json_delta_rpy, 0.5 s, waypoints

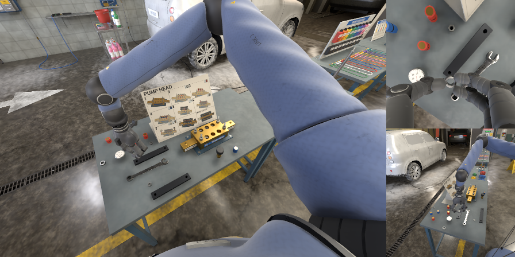R 613 150 83, 0 1 -100, -61 -79 -1, 14, tips 0 -20 159, 15 16 160, -15 16 161. Base. Head -15 46. Camera 135 -23 696, 67 -18 -72, -26 -97 0

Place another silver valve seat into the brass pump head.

{"arm": {"position": {"x": 14.4, "y": -195.0, "z": 35.3}, "rotation": {"roll": -0.5, "pitch": 0.0, "yaw": -16.5}, "grip": 0.00, "thumb": {"thumb_x": 0.0, "thumb_y": 10.5, "thumb_z": -5.6}, "index": {"index_x": 0.0, "index_y": -7.3, "index_z": -4.3}, "middle": {"middle_x": 0.0, "middle_y": -9.1, "middle_z": -4.4}}}
